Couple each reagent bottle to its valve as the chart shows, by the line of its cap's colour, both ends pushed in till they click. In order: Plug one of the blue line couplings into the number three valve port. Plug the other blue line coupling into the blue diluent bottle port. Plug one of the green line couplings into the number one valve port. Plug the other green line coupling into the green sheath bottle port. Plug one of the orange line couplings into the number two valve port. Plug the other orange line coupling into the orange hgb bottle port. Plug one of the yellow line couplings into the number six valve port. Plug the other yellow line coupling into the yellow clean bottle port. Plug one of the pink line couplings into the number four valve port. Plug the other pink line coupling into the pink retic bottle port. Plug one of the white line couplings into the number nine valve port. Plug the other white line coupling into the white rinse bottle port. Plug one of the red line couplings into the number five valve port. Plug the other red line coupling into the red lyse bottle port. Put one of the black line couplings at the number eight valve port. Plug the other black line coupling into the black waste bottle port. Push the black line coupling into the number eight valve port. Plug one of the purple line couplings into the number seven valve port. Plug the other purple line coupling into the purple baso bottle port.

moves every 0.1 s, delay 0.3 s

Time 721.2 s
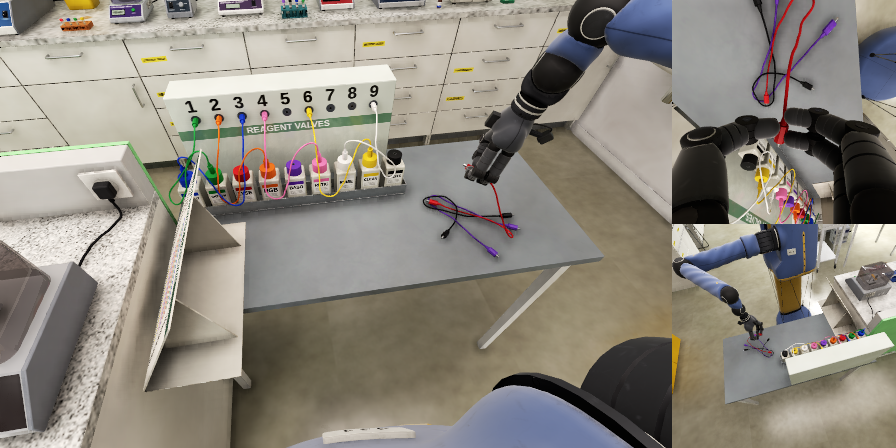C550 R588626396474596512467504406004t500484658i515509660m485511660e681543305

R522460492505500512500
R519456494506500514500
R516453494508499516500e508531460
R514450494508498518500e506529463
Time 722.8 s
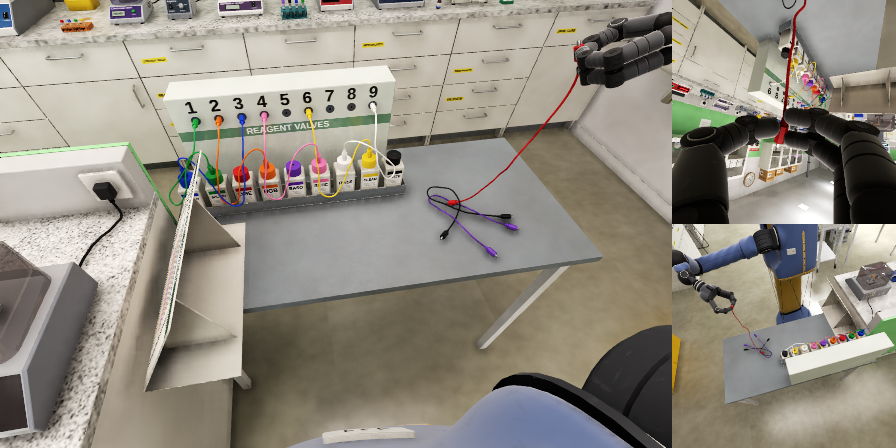C550 R604559390429553546451510413004t500484658i515509660m485511660e691572261

R476482495498510501500e500498506
R471487494496512500500e499494514
R467491494494514499500
R463493494493515499500
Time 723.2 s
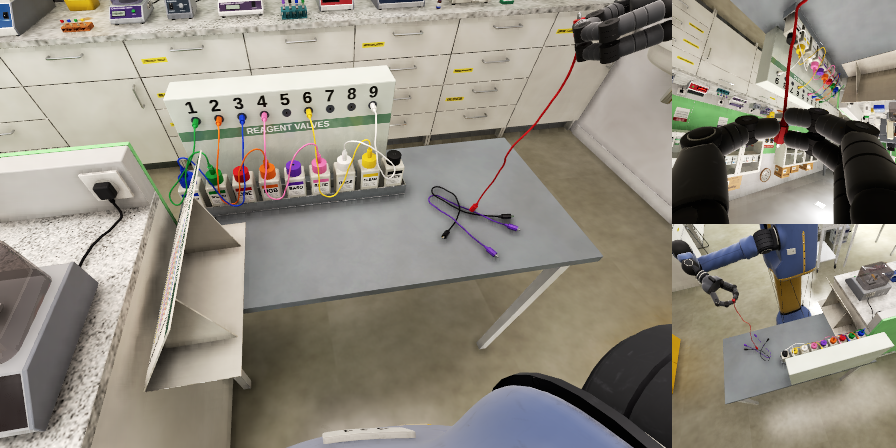C550 R598551389433551555441509420004t500484658i515509660m485511660e691571262

R459496493491516500500
R457496493491516500500
R455496493491515500500
R455496493491513501500
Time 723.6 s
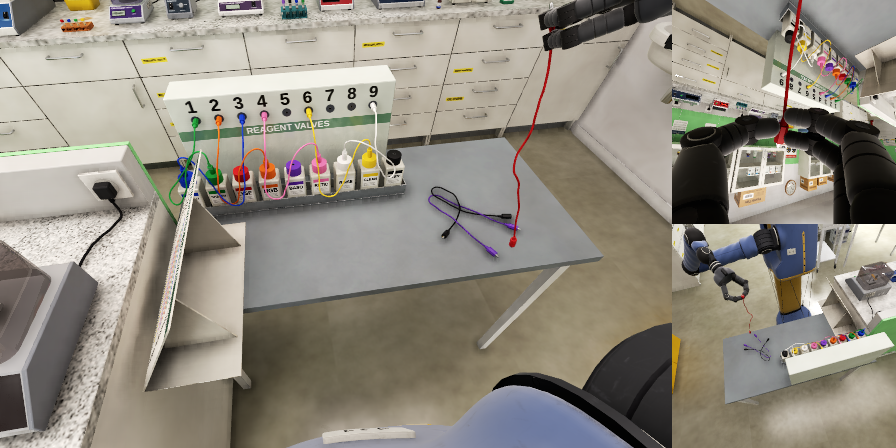C550 R581547387449558563423501437004t500484658i515509660m485511660e690558276

R456497493492512501500e481451541
R457497493492512501500e477448540
R455496492492513502500
R455496493493513502500
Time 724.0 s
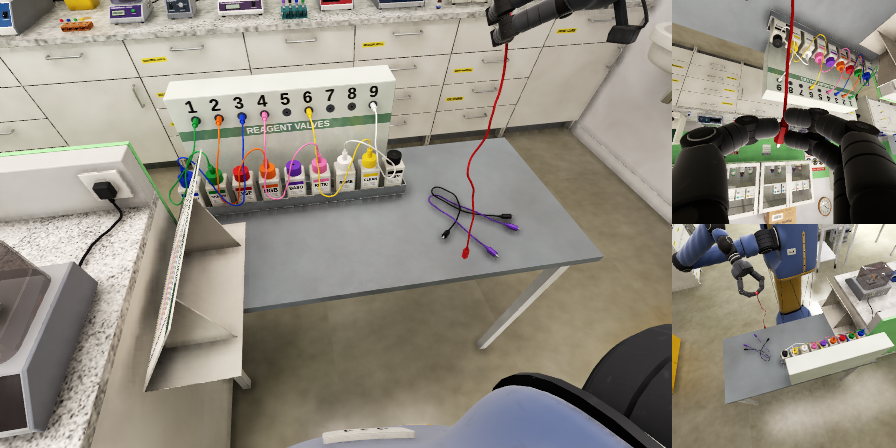C550 R564547386460566564412493452004t500484658i515509660m485511660e686542292

R457497493493512503500
R458497493492512503500e463452532
R458497493492512504500e461446522
R458496493493513504500e460445516
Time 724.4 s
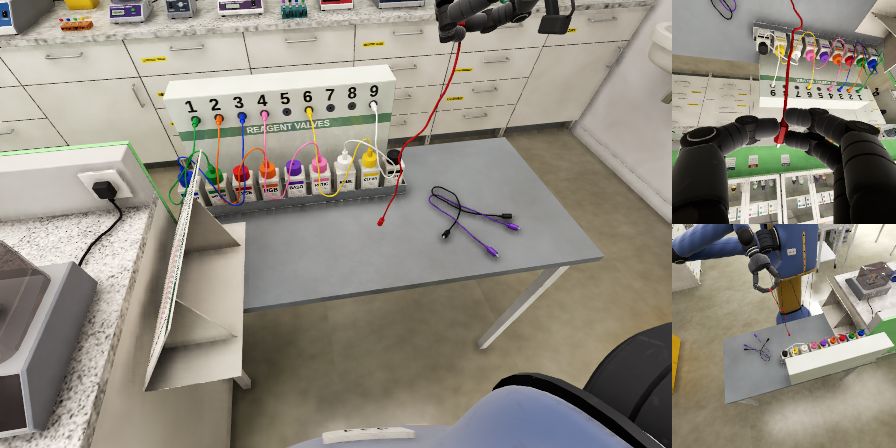C550 R545546383471572563405486472004t500484658i515509660m485511660e673516312

R459496493493513505500e459451513
R462497494493513506500e463455505
R467497495493512506500e466457497
R471497494495509505500e471464495
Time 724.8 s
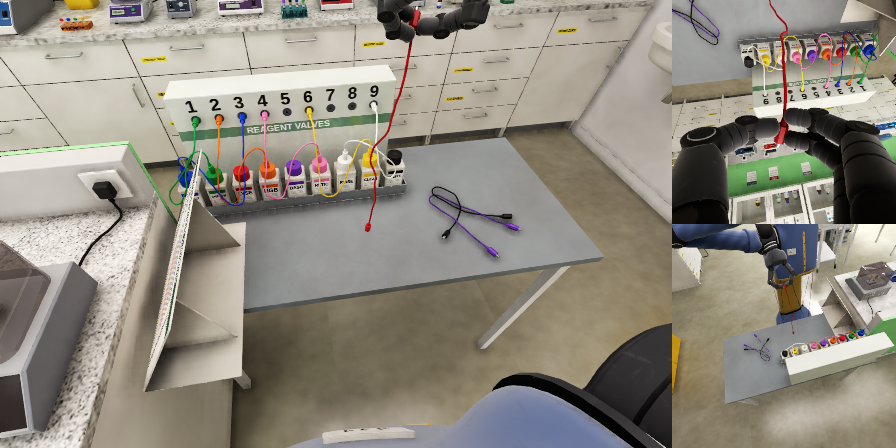C550 R527545381478577560403478493004t500484658i515509660m485511660e653490324

R474497495497506504500e476471494
R478498496498504502500e480478495
R481498496e485488500
R484498496e491496504
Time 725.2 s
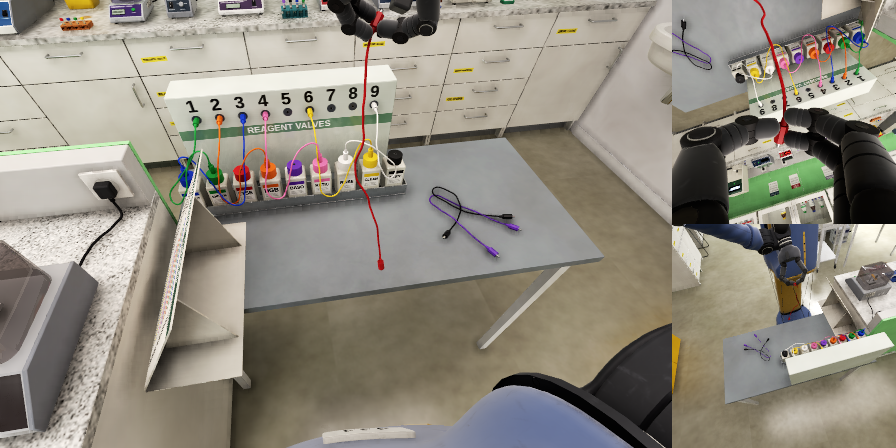C550 R513545380482581556405471512004t500484658i515509660m485511660e636469325

R489498498e496500504
R493499498e499501503
R496499498500500501500
hold
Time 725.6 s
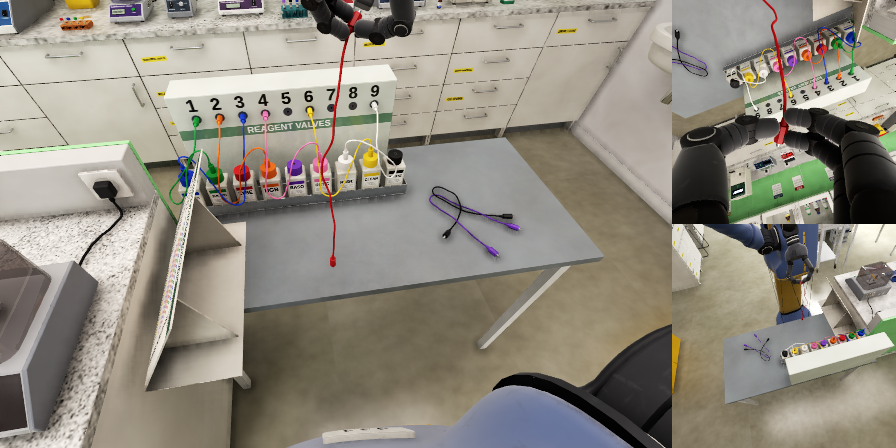C550 R505544379483581556406470515004t500484658i515509660m485511660e626459325

hold
hold
hold
R499501498
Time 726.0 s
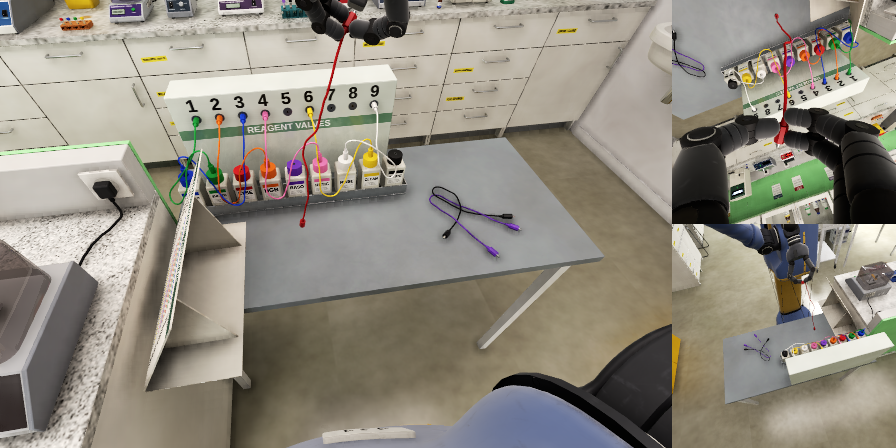C550 R504545379482581556406469515004t500484658i515509660m485511660e625459325

R499505498
R499510498
R499513498
R499513499
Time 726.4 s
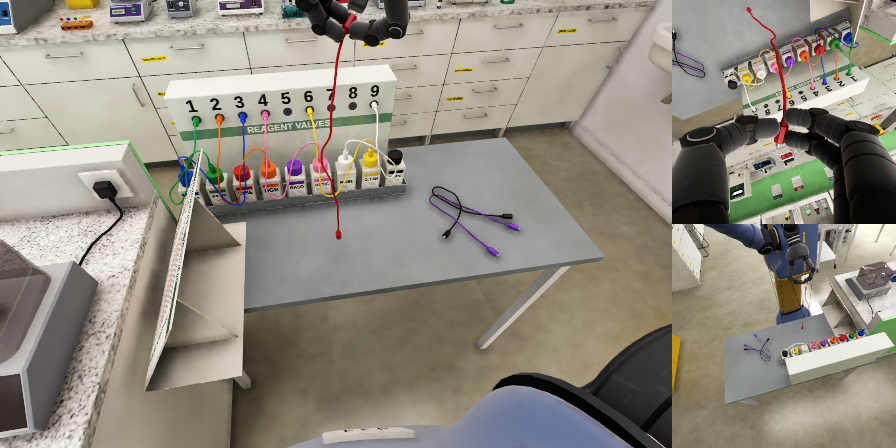C550 R504545379482581556406469515004t500484658i515509660m485511660e625459325

R499512498
R499510498e501504504
R499506498e502503502
R499504498
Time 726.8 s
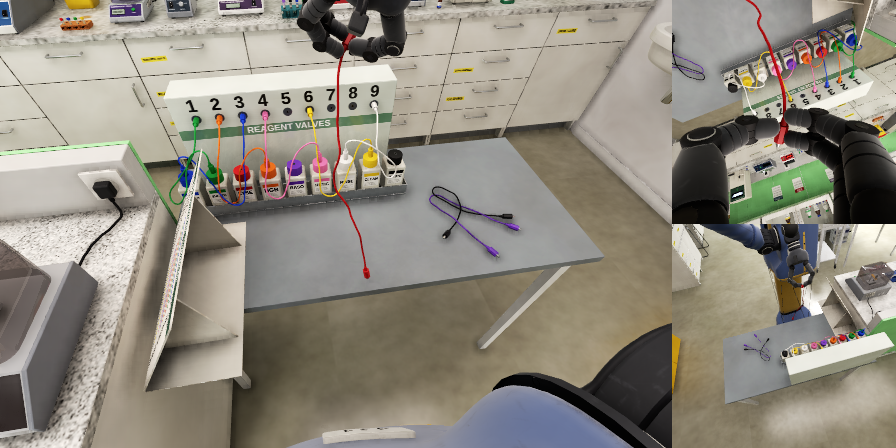C550 R504552379482581556406469515004t500484658i515509660m485511660e625461328

R499505498
R499505499
R499505499
R499505498
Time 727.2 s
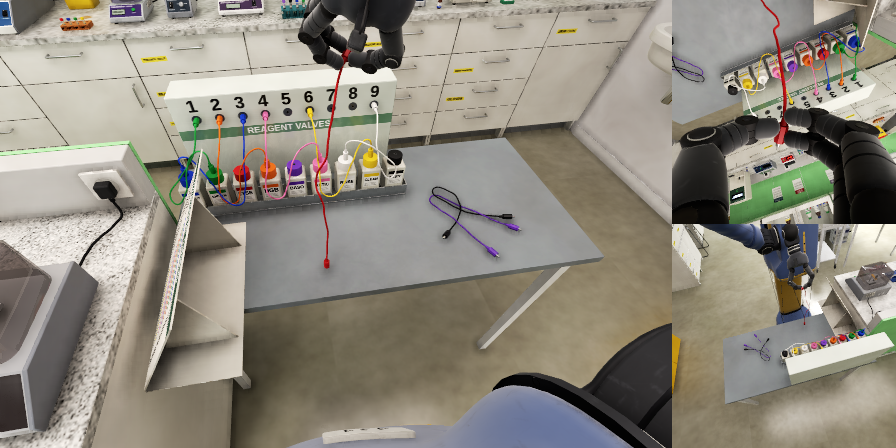C550 R504555379482581556406469515004t500484658i515509660m485511660e624462330

R499505498
R499506498
R499508498
R498512501499499499500
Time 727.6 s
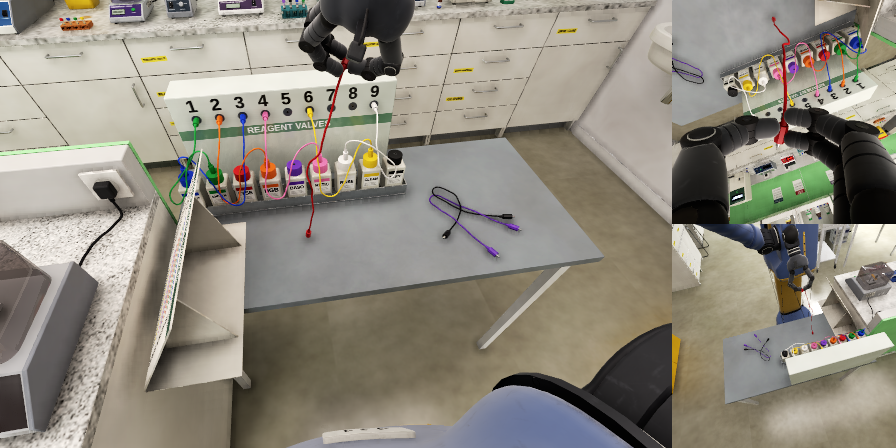C550 R504558379482581556406469515004t500484658i515509660m485511660e623463332

R495516505498497499500e502512510
R492521510495494499500e503518513
R489525515493492498500
R486527520491490497500
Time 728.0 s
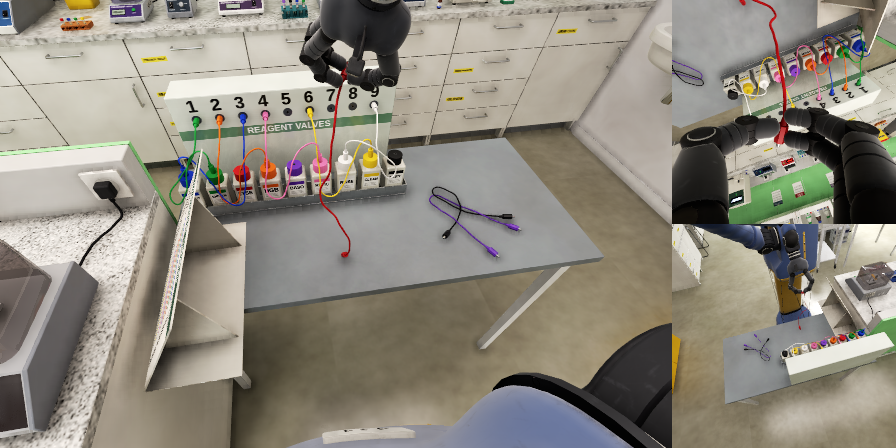C550 R504564380482582554405470513004t500484658i515509660m485511660e622466335

R484528522490489496500
R483529523490489496500e489521524
R484528523491489495500e484518523
R483527523491489495500e479517524
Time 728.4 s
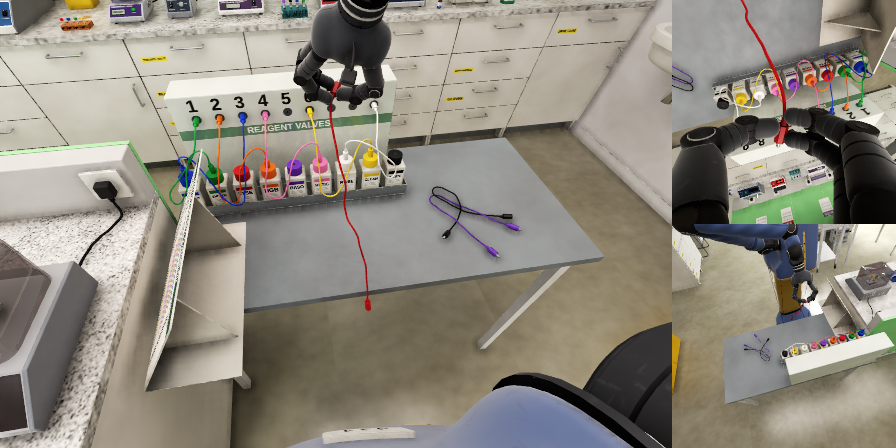C550 R498577389479590539403476503004t500484658i515509660m485511660e619475345

R482526524491490495500e475515523
R481523527492491496500e470513523
R479521529493492496500e466512522
R478518531494493495500e462509521
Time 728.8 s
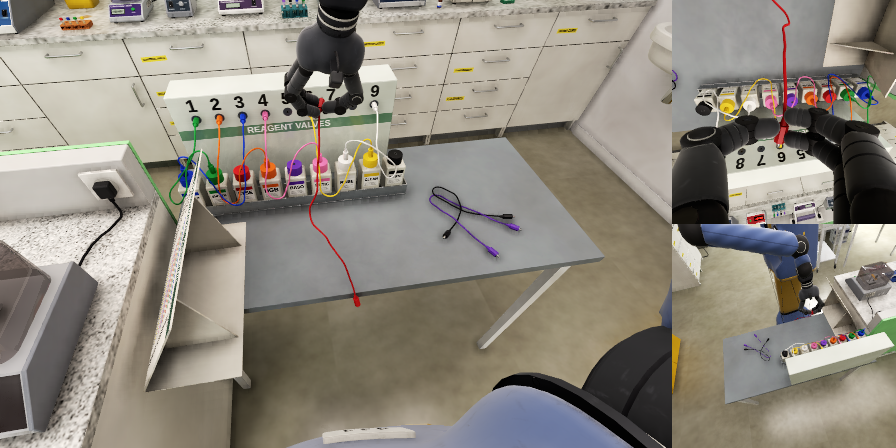C550 R491590399482596522402483490004t500484658i515509660m485511660e608481355

R477516532495493495500e457509520
R476514533495493496500e455509519
R477515532495494496500e453511517
R479516530496495496500e455512515
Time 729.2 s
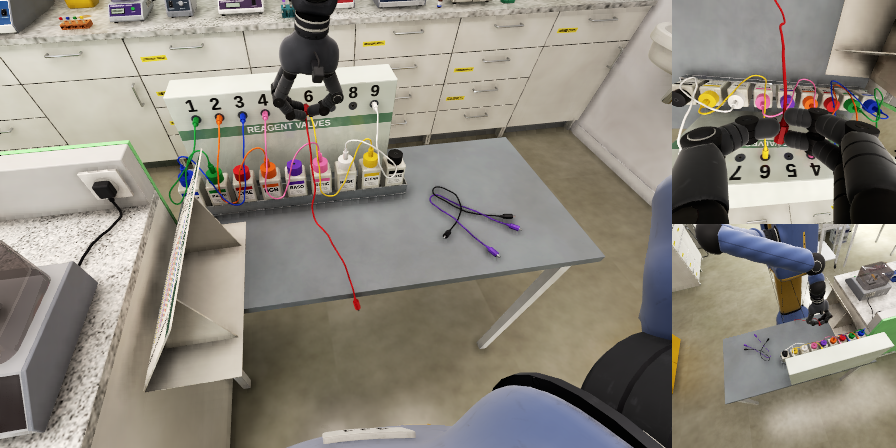C550 R483598412486598510403488481004t500484658i515509660m485511660e595484362

R482517526497496497500
R487520520499498498500
R492521515500499499500
R496520510
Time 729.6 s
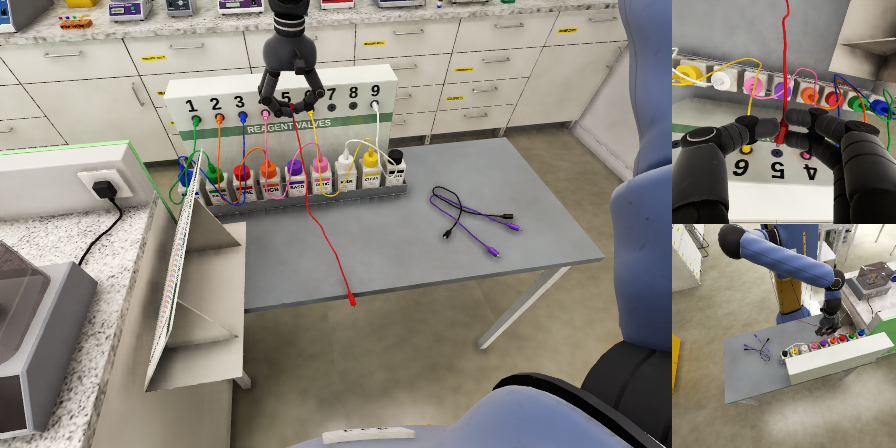C550 R474606426491600500404492473004t500484658i515509660m485511660e575487370

R498518507
R499512504
R499507502
hold
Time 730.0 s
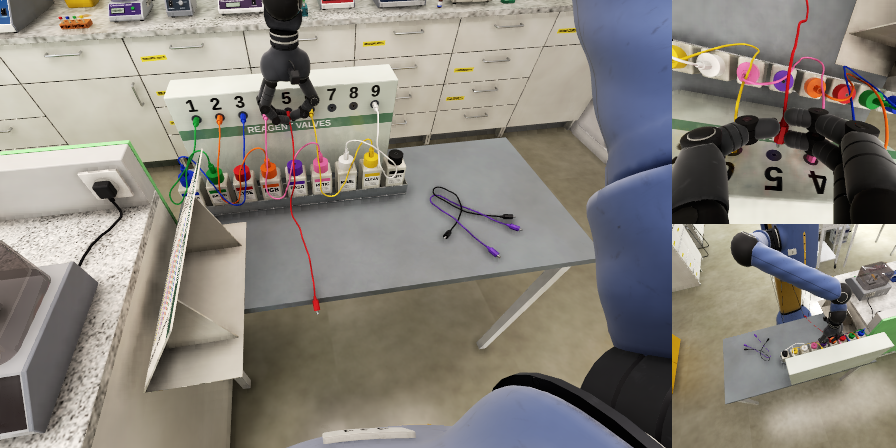C550 R472616433493600499404493471004t500484658i515509660m485511660e566494374

hold
hold
R499498501t500514492i500488494m500487494
R499497503500499500500t500517490i500486492m500485492
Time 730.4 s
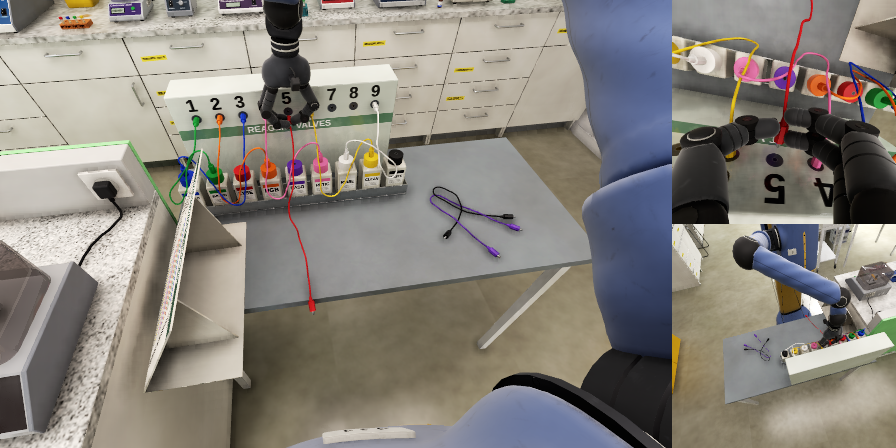C550 R471619434493600499404493472004t500484658i515509660m485511660e565497376

R499496506t500518489e490500501
R498495508500499499500i500485491m500484491
R498496506
R499498504499500500500
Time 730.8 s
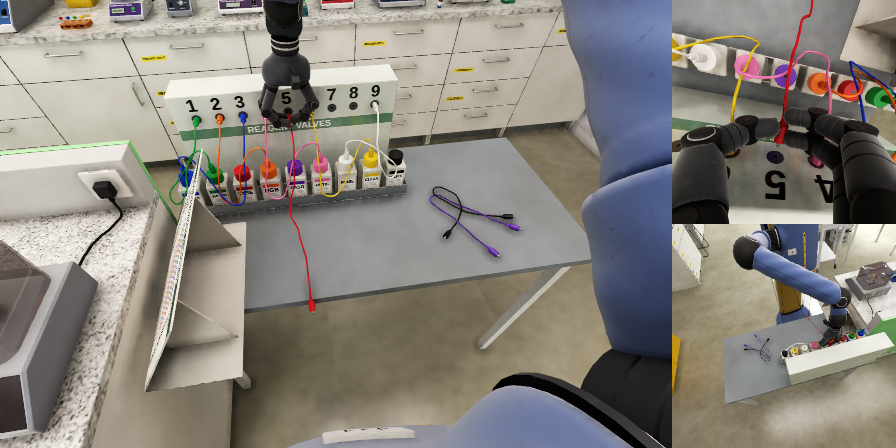C550 R471619436493600499405493471003t500484659i515509660m485511660e563496376

R499498503
R499499502
R499501501
R499501501
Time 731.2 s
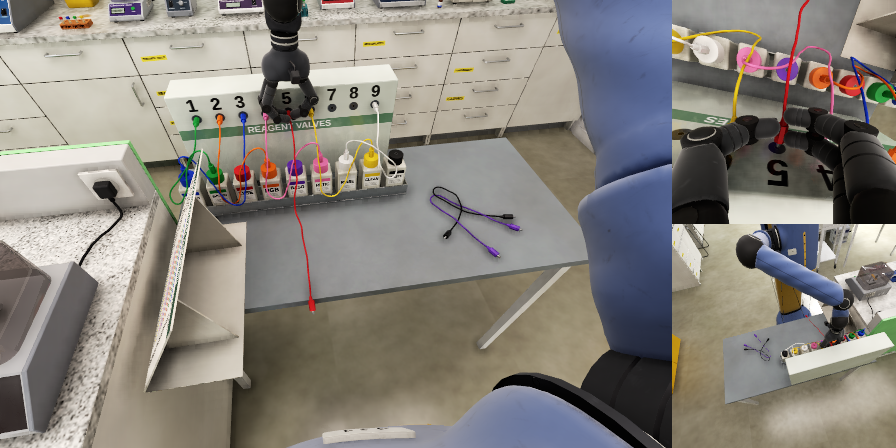C550 R471618439493600498405493470003t500484659i515509660m485511660e561496376

R499500501
R499500500
R499501499
R499501500
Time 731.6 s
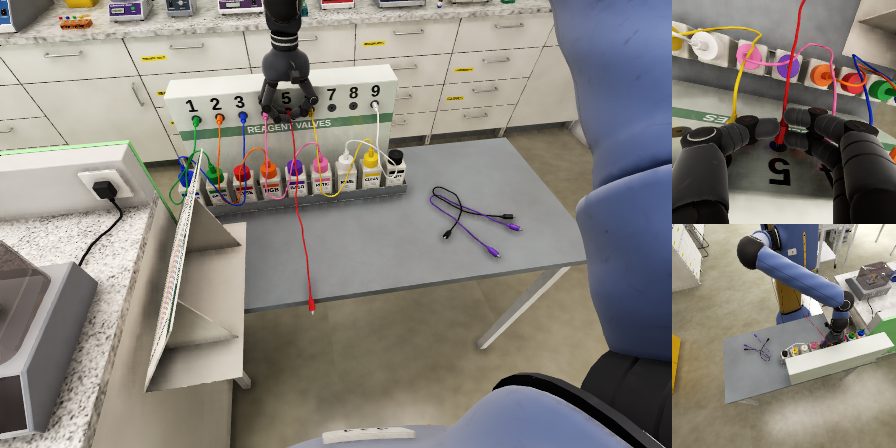C550 R471619440493600498405493470003t500484659i515509660m485511660e560497376

R499500500
R499498501
R499498502
R499497502
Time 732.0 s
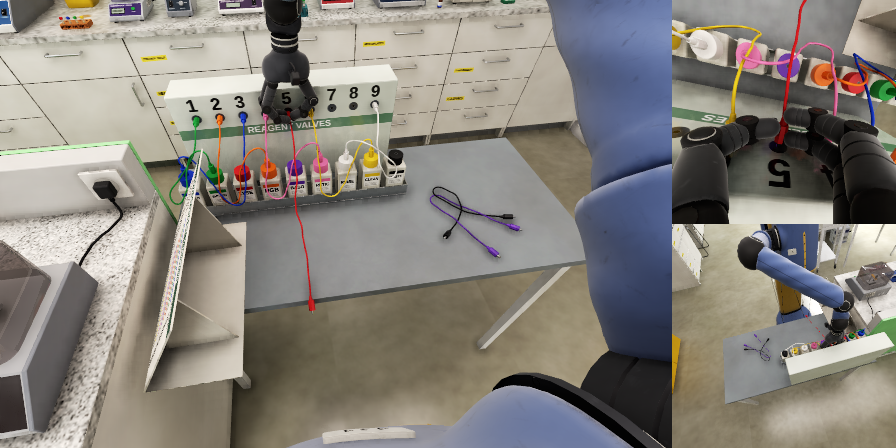C550 R471620440493600498405493470003t500484659i515509660m485511661e560498377

R499496502
R499497503
R498497504
R498497505
